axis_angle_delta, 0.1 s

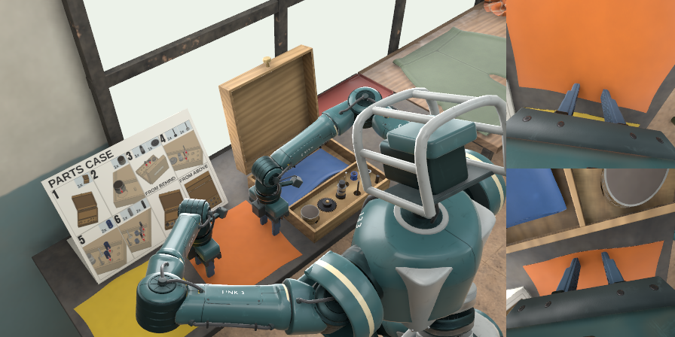R 416 52 814, 0 -1 -100, -100 4 0, 40. L 431 266 816, 0 0 -100, -100 6 0, 40. Base. Camera -273 644 1907, 56 -45 -69, -66 -75 -5

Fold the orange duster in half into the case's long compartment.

right position: 0.0 0.0 -0.4; rotation: -0.21 0.96 0.18 0.1
left position: 0.1 0.1 -0.3
base: 0.0 0.0 0.0
